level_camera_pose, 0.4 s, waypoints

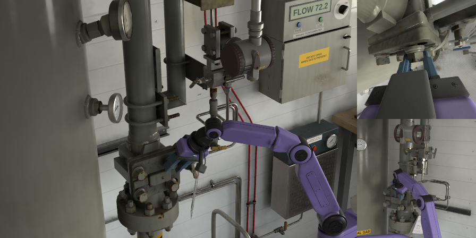R -46 976 1578, -57 77 29, 78 40 47, 31. Camera 2285, -1 46 89, 100 3 0
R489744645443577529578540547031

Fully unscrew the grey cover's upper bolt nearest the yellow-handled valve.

R488747645450581532582531549021
